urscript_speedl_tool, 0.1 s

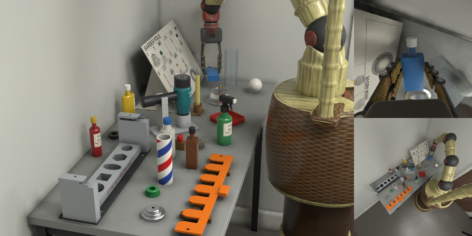R 138 800 2238, 1 99 -14, 100 0 6, 51. Camera 874, -1 42 91, 100 2 0

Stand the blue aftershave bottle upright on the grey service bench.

speedl(in_tool([-0.081, -0.017, -0.139, -0.09, 0.06, -0.69]), a=5)
rq_move(174)
